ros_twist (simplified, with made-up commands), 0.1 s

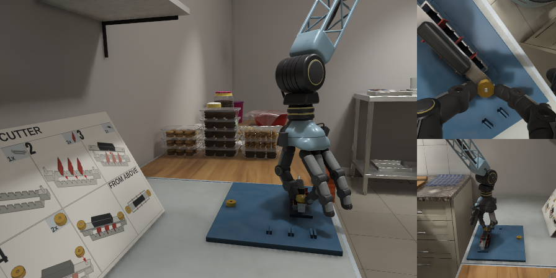R 682 -92 69, -2 6 -100, -39 92 6, 22, tips 0 -25 175, 30 95 176, 0 21 178, -30 95 176. Camera 1005 537 334, -16 -97 -19, -99 17 -2

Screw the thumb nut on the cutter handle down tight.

twist: {linear: {x: 0.000, y: 0.000, z: 0.000}, angular: {x: -0.04, y: 0.07, z: 1.72}}
gripper: {position: 0.024}
thumb: {thumb_x: 0.000, thumb_y: 0.000, thumb_z: 0.000}
index: {index_x: 0.000, index_y: 0.000, index_z: 0.000}
middle: {middle_x: 0.000, middle_y: 0.000, middle_z: 0.000}
ring: {ring_x: 0.000, ring_y: 0.000, ring_z: 0.000}
